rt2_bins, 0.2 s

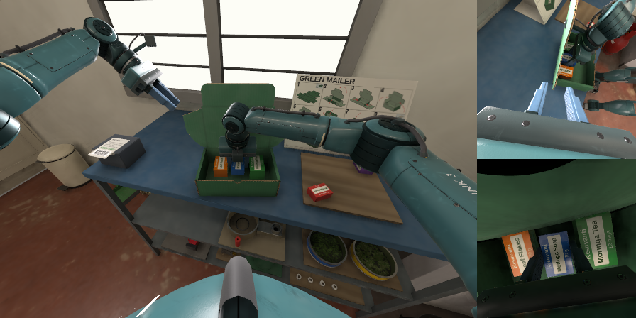R 548 0 861, 26 -1 -96, -1 -100 1, 45. L 601 198 1058, -1 -64 -76, -100 0 1, 32. Base. Head 0 40. Camera 115 0 1249, 76 0 -64, 0 -100 0

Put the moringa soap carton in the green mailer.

0 135 128 117 128 128 128 181 128 128 128 128 128 128 181 128 128 128 128 128
